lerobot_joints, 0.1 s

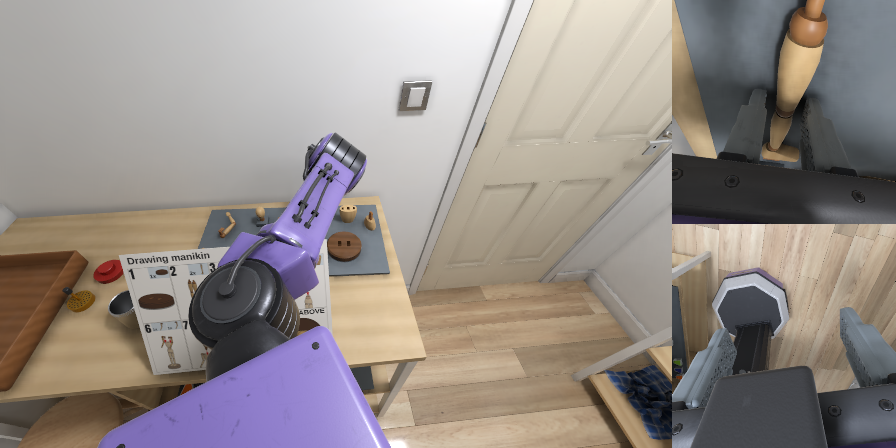R joints 170 -18 -20 112 45 -78 -5, 435 -300 371, 0 0 -100, 0 -100 0, 94. L joints 98 39 -37 57 33 -57 111, 317 726 30, -29 15 -95, -44 -90 -1, 32. Torso joints 825. Base. Head 62 47. Camera 88 71 722, 32 61 -73, 88 -47 0
{"right_j1.pos": 169.6, "right_j2.pos": -18.2, "right_j3.pos": -20.1, "right_j4.pos": 111.6, "right_j5.pos": 44.6, "right_j6.pos": -78.1, "right_j7.pos": -5.1, "right_grip.pos": 100, "left_j1.pos": 98.4, "left_j2.pos": 39.1, "left_j3.pos": -36.6, "left_j4.pos": 56.9, "left_j5.pos": 32.9, "left_j6.pos": -56.6, "left_j7.pos": 111.3, "left_grip.pos": 34, "t1.pos": 825.4, "forward.pos": 0.0, "left.pos": 0.0, "turn_left.pos": 0.0, "pan.pos": 62.0, "tilt.pos": 46.6}

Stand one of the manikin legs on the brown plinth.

{"right_j1.pos": 169.6, "right_j2.pos": -18.2, "right_j3.pos": -20.0, "right_j4.pos": 111.6, "right_j5.pos": 44.6, "right_j6.pos": -78.1, "right_j7.pos": -5.1, "right_grip.pos": 100, "left_j1.pos": 98.2, "left_j2.pos": 39.2, "left_j3.pos": -36.5, "left_j4.pos": 56.6, "left_j5.pos": 32.9, "left_j6.pos": -56.7, "left_j7.pos": 111.4, "left_grip.pos": 0, "t1.pos": 825.4, "forward.pos": 0.0, "left.pos": 0.0, "turn_left.pos": 0.0, "pan.pos": 62.0, "tilt.pos": 46.5}
